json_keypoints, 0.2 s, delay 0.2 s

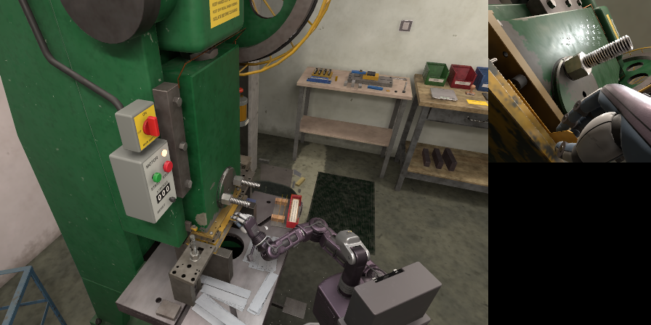R 456 275 932, 86 51 1, -3 3 100, 5, tips 12 31 104, 20 49 105, 5 48 105, -8 35 49, -19 34 45. Base. Camera -434 581 1866, 76 -30 -57, -37 -93 0
{"arm": {"points": [352.6, 213.7, 930.9, 455.9, 275.0, 919.7, 455.3, 275.7, 944.5], "thumb": [11.7, 31.3, 103.7], "index": [19.9, 49.1, 105.3], "middle": [4.7, 48.3, 104.7], "ring": [-8.1, 35.1, 49.3], "little": [-18.6, 34.1, 45.0]}, "base": [0.0, 0.0, 0.000]}

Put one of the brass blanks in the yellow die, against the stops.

{"arm": {"points": [350.2, 209.7, 931.2, 453.5, 271.0, 919.0, 452.8, 271.7, 945.7], "thumb": [11.6, 29.3, 103.7], "index": [19.9, 49.3, 105.3], "middle": [4.5, 48.2, 104.8], "ring": [-8.1, 35.1, 49.6], "little": [-18.5, 34.1, 45.4]}, "base": [0.0, -0.1, 0.000]}
